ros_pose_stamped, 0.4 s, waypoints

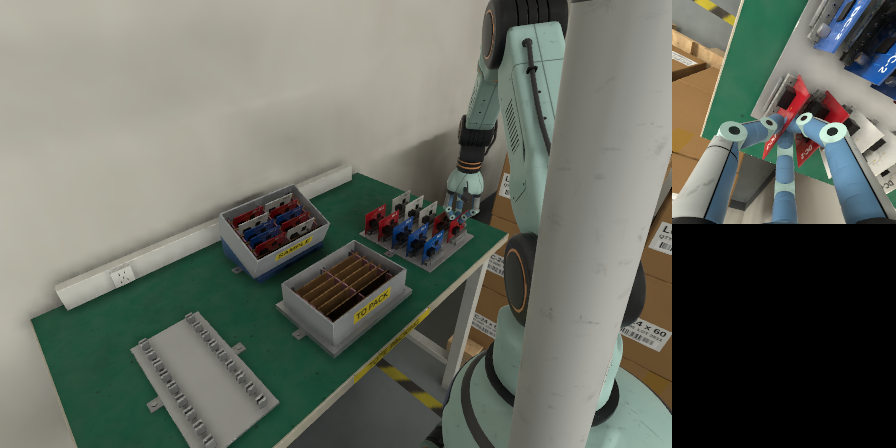R 302 -418 76, 0 -1 -100, 100 -2 0, 0, tips 0 -7 146, 6 4 145, -5 4 145. Base. Camera -73 442 627, 59 -59 -54, -71 -70 -1
pose: {position: {x: 0.3022, y: -0.4184, z: 0.0764}, orientation: {x: 0.715, y: 0.699, z: -0.002, w: 0.003}}
gripper: {position: 0.0000}
thumb: {thumb_x: 0.0000, thumb_y: -0.0073, thumb_z: 0.1460}
index: {index_x: 0.0055, index_y: 0.0045, index_z: 0.1452}
middle: {middle_x: -0.0048, middle_y: 0.0045, middle_z: 0.1455}
base: {forward: 0.0000, left: 0.0000, turn_left: 0.000}

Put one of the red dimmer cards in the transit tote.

pose: {position: {x: 0.3045, y: -0.4077, z: 0.1474}, orientation: {x: 0.715, y: 0.699, z: -0.002, w: 0.003}}
gripper: {position: 0.0299}
thumb: {thumb_x: 0.0000, thumb_y: 0.0182, thumb_z: 0.1287}
index: {index_x: -0.0215, index_y: -0.0126, index_z: 0.1210}
middle: {middle_x: 0.0232, middle_y: -0.0135, middle_z: 0.1195}
base: {forward: -0.0001, left: 0.0000, turn_left: 0.000}
